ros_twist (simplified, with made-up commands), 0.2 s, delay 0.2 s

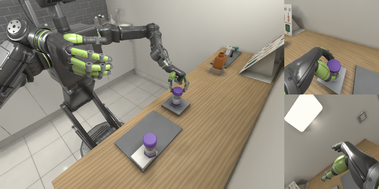R 498 -119 1314, 55 80 -22, 81 -58 -11, 96, tips 15 -12 123, 21 106 124, 4 106 125, -13 107 122, -28 104 102. L 560 231 982, 35 -48 -81, -80 -60 1, 47, tips 15 -13 124, 24 -74 125, 7 -74 125, -10 -43 56, -22 -42 51. Base. Camera 801 -327 1452, -51 57 -64, 78 63 -7

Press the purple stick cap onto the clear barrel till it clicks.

right_twist: {linear: {x: 0.000, y: 0.000, z: 0.000}, angular: {x: 0.00, y: 0.00, z: 0.00}}
right_gripper: {position: 0.096}
right_thumb: {thumb_x: 0.000, thumb_y: 0.000, thumb_z: 0.000}
right_index: {index_x: 0.000, index_y: 0.000, index_z: 0.000}
right_middle: {middle_x: 0.000, middle_y: 0.000, middle_z: 0.000}
right_ring: {ring_x: 0.000, ring_y: 0.000, ring_z: 0.000}
right_little: {little_x: 0.000, little_y: 0.000, little_z: 0.000}
left_twist: {linear: {x: 0.000, y: 0.000, z: -0.026}, angular: {x: 0.00, y: 0.00, z: 0.00}}
left_gripper: {position: 0.032}
left_thumb: {thumb_x: 0.002, thumb_y: -0.045, thumb_z: -0.015}
left_index: {index_x: -0.001, index_y: 0.021, index_z: -0.005}
left_middle: {middle_x: -0.003, middle_y: 0.023, middle_z: -0.008}
left_ring: {ring_x: 0.000, ring_y: 0.000, ring_z: 0.000}
left_little: {little_x: 0.000, little_y: 0.000, little_z: 0.000}
cmd_vel: {linear: {x: 0.000, y: 0.000}, angular: {z: 0.00}}
